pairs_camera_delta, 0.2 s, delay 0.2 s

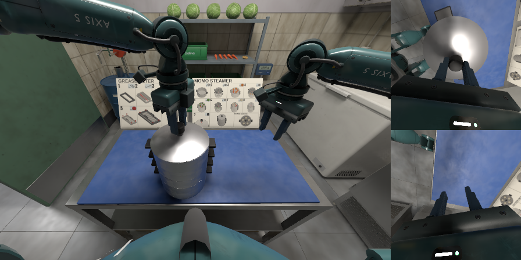R 236 4 411, 0 77 64, -47 -57 68, 43. L -48 -12 377, 1 76 65, 48 -57 66, 33. Base. Head 0 40. Camera 525, 0 -77 -64

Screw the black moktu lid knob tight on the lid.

R: position x=+0 y=+0 z=+0 | L: position x=+0 y=+2 z=+2 rotation rx=+0.1 ry=+14.3 rz=+12.6 grip=-10 | base forward=+0 left=+0 turn_left=+0.0
